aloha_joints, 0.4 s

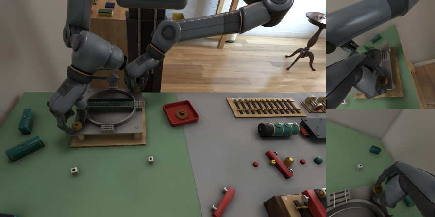R joints 8 19 -21 108 -16 -98 71, 531 -272 78, 0 0 -100, 63 -78 0, 13, tips 16 26 123, 25 66 124, 6 45 63, -14 43 56. L joints 61 45 -92 126 34 -45 40, 377 -84 80, 2 1 -100, -33 94 0, 9, tips 16 -28 123, 25 -64 125, 6 -44 72, -13 -40 63. Torso joints 687. Base. Camera 903 -112 510, -68 18 -71, 17 98 9
[1.073, 0.779, -1.602, 2.204, 0.590, -0.791, 0.698, 0.09, 0.016, -0.028, 0.123, 0.025, -0.064, 0.125, 0.006, -0.044, 0.072, -0.013, -0.040, 0.063, 0.142, 0.327, -0.368, 1.890, -0.271, -1.718, 1.244, 0.14, 0.016, 0.026, 0.123, 0.025, 0.066, 0.124, 0.006, 0.045, 0.063, -0.014, 0.043, 0.056, 0.687, 0.000, 0.000, 0.000]

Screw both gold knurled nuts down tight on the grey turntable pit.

[1.439, 0.742, -1.773, 2.104, 1.363, -0.475, -0.119, 0.00, 0.018, -0.041, 0.120, 0.024, -0.049, 0.121, 0.006, -0.044, 0.067, -0.013, -0.040, 0.058, 0.043, 0.494, -0.326, 2.028, 0.013, -1.433, 0.846, 0.19, 0.016, 0.022, 0.124, 0.025, 0.069, 0.125, 0.006, 0.045, 0.069, -0.014, 0.042, 0.061, 0.687, 0.000, 0.000, 0.000]
